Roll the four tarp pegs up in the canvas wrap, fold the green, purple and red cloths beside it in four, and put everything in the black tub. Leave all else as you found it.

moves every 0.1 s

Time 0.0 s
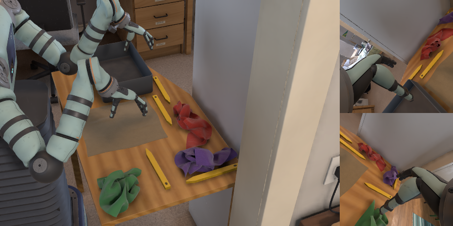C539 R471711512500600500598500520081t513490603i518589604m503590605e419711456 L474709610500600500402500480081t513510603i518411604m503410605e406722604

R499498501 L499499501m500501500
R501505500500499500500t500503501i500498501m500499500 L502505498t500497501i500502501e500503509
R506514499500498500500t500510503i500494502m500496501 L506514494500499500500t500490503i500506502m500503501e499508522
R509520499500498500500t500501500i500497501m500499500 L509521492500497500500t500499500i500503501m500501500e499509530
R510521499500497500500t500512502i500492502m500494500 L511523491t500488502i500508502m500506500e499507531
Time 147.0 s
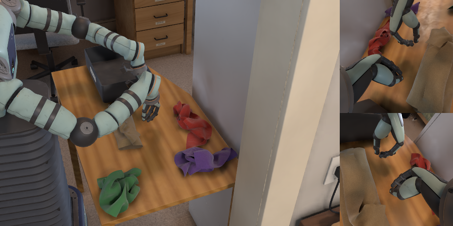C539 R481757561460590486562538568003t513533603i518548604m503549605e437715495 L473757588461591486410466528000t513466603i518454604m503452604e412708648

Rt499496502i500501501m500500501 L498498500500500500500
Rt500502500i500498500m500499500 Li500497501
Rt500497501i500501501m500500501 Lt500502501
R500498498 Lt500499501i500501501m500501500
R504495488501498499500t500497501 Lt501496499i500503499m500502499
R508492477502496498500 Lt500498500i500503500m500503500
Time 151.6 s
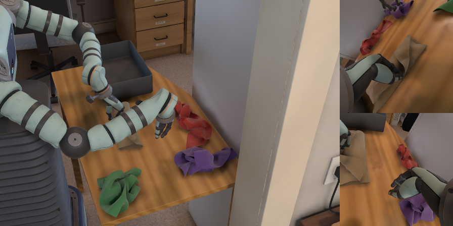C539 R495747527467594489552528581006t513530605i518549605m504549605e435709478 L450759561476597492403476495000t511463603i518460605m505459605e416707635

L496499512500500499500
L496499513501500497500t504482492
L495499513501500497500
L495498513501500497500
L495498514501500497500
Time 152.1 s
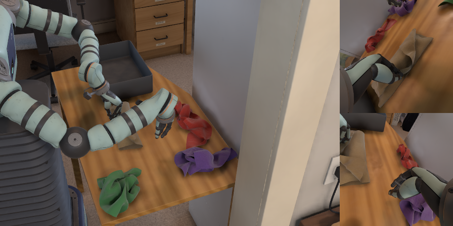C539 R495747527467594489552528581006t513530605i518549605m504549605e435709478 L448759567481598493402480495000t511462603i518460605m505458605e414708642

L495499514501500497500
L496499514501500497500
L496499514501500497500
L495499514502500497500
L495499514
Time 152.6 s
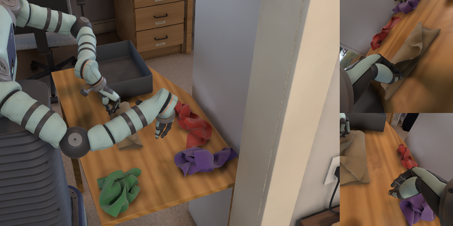C539 R495747527467594489552528581006t513530605i518549605m504549605e435709478 L446760574486599495401486495000t511462603i518460605m505458605e412708648

L495499515500500499500
L495499516500500499500t504486494i499509496m499505497
L495499516t502494498i500503499m499502499
L495499516t501501500i500498501m499500500
L495499515
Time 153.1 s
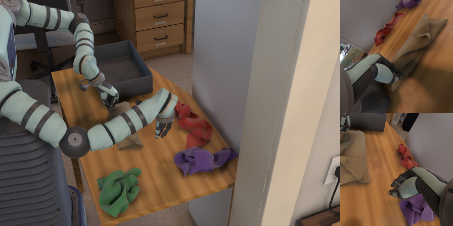C539 R495747527467594489552528581006t513530605i518549605m504549605e435709478 L444760583487599495401487495000t511464604i519459605m503458605e408708656

L494500513
L493500511t501498500i499501500
L492501509t501497499e496497508
L489501506
L489500505i500502499m500501499
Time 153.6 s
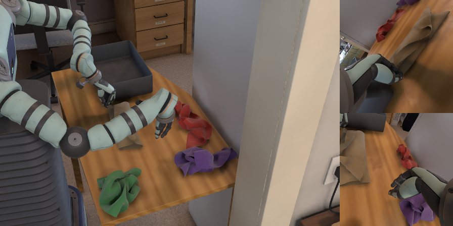C539 R495747527467594489552528581006t513530605i518549605m504549605e435709478 L440761588487599495401487495000t511464604i518458606m503458606e405707662

L492500503t501497499
hold
hold
Lm501502500
L499496500
L499486500
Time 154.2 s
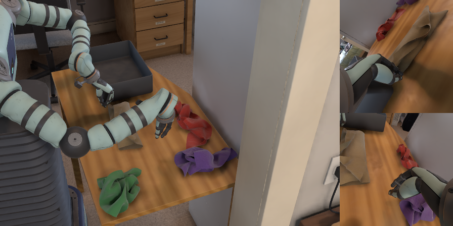C539 R495747528467594489552528581006t513530605i518549605m504549605e435709478 L439760589487599495401487495000t511464604i519458605m504458606e404707663

L499475499m500502499
L499474499
L501478498
L505485495498502503500
L511490492497504506500
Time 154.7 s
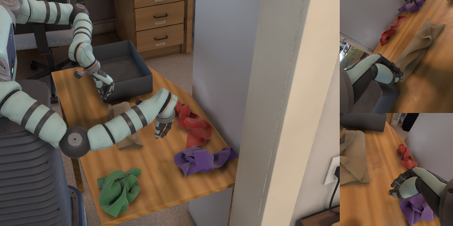C539 R495747527467594489552528581006t513530605i518549605m504549605e435709478 L440750587485599494401485496000t511464604i519458605m503458606e407701662

L519493490496504507500
L525493487496504507500
L527494484496504507500
L528495483496504507500
L525496484496505506500
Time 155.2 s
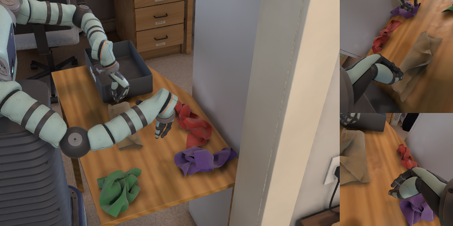C539 R495747527467594489552528581006t513530605i518549605m504549605e435709478 L454747579469595489405470506000t511464604i519458605m503458606e413698654

L520498486496504505500
L515504487497502503500
L511510488499501501500
L508517489
L506522490
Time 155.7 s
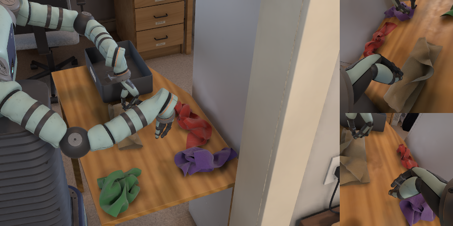C539 R495747527467594489552528581006t513530605i518549605m504549605e435709478 L462753571464593488407465511000t511464604i519458605m503458606e417701645

L504520492
L502514496
L499508502t500498499
L494502506
L491499511
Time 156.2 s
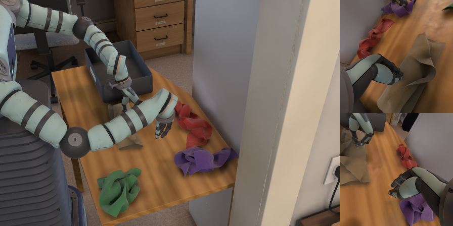C539 R495747527467594489552528581006t513530605i518549605m504549605e435709478 L462759571465593488407466511000t511464604i519458605m503458606e416705642

L489499515
L488499516
L488499517
L490499516t501494498i499505498m500503498
L491499515t502486495i498510496m500505497
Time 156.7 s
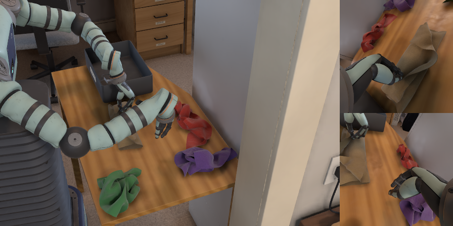C539 R495747527467594489552528581006t513530605i518549605m504549605e435709478 L456759580465593487406466511000t511464603i519459605m503459605e412706652

L492498514t503481491i498514493m501507496
L492498513t503482492i497513494
L492499511
L492499509t505483493
L490498505501500497500
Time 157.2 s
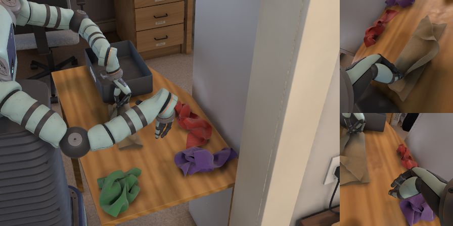C539 R495747528467594489552528581006t513530605i518549605m504549605e435709478 L452759586466593488406467510000t511460603i518461604m505458606e408705658

L488498502502500494500
L486498501503500493500i498512494
L484499500503500493500
L484499499502500493500i498512494
L485499499503500493500
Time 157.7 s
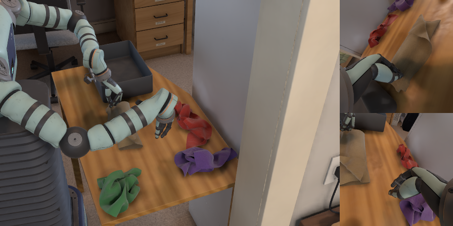C539 R495747527467594489552528581006t513530605i518549605m504549605e435709478 L445759586479597492403479509000t511460603i518462604m505458606e405707661

L487500498503500494500
L488501497502500495500
L488502498501500495500
L489503498502500495500t502499500i499500500m499502499
L490504498502500495500t501503501i501497501m498500500
